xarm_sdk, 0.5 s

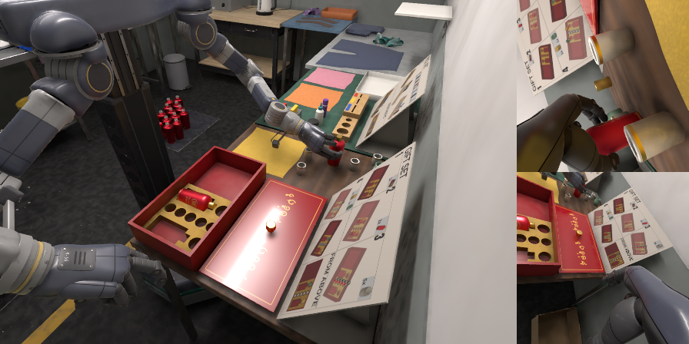R 425 -479 203, 0 0 -100, 65 76 0, 96, tips 15 -12 123, 23 106 124, 6 106 125, -10 40 66, -21 39 60. L 590 245 68, 71 59 -39, -64 77 0, 50, tips 15 -15 124, 23 -80 125, 6 -80 125, -10 -40 66, -21 -39 60. Base. Camera 715 -550 631, -35 66 -66, 88 47 0
right.set_servo_cartesian([425.2, -478.6, 202.6, 179.7, 0.1, 139.8])
right.set_gripper_position(850)
right.move_thumb(15.1, -12.3, 123.0)
right.move_index(23.3, 105.5, 124.3)
right.move_middle(6.1, 106.3, 125.3)
right.move_ring(-9.7, 40.0, 66.3)
right.move_little(-21.0, 39.4, 59.5)
left.set_servo_cartesian([589.9, 245.1, 67.7, 179.8, 67.1, -140.3])
left.set_gripper_position(445)
left.move_thumb(15.4, -14.6, 124.4)
left.move_index(23.3, -79.7, 125.3)
left.move_middle(6.3, -80.1, 125.5)
left.move_ring(-10.0, -40.1, 66.4)
left.move_little(-21.0, -39.2, 59.5)
base.move(0.0, 0.0, 0.0)

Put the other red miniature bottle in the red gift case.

right.set_servo_cartesian([425.3, -478.7, 202.5, 179.7, 0.1, 139.8])
right.move_thumb(14.9, -12.0, 123.1)
right.move_index(23.1, 105.6, 124.3)
right.move_ring(-9.8, 40.3, 66.6)
right.move_little(-20.8, 39.5, 59.6)
left.set_gripper_position(259)
left.move_thumb(17.3, -42.1, 118.6)
left.move_index(22.4, -64.3, 123.5)
left.move_middle(6.3, -65.1, 122.1)
left.move_ring(-9.9, -40.1, 63.4)
left.move_little(-21.0, -39.2, 56.5)
base.move(-0.2, 0.1, 0.0)
